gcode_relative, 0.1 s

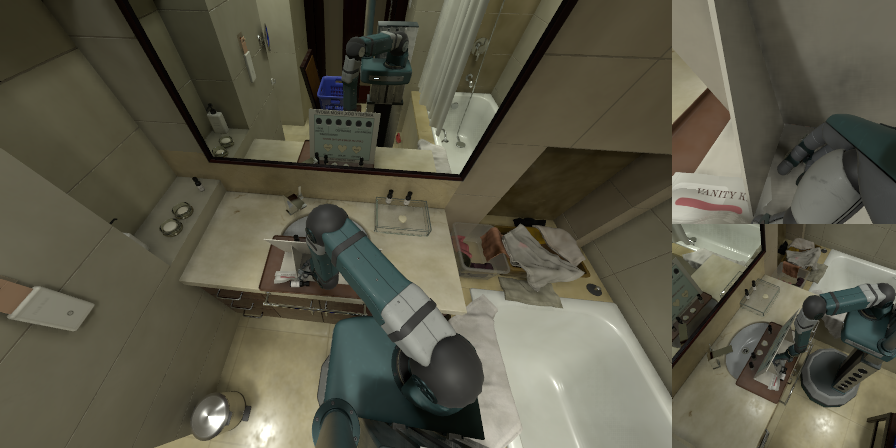R 388 389 806, -15 63 -76, 97 -5 -23, 30, tips 15 14 124, 16 75 125, 6 43 75. Base. Head 8 55. Camera 8 181 1755, 57 8 -82, 14 -99 0

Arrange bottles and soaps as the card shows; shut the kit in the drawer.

G91 G1 X-0.7 Y0.0 Z0.2 A1.1 B-0.5 C-0.5 S48.5
M100 (index) 0.0 1.7 -0.4
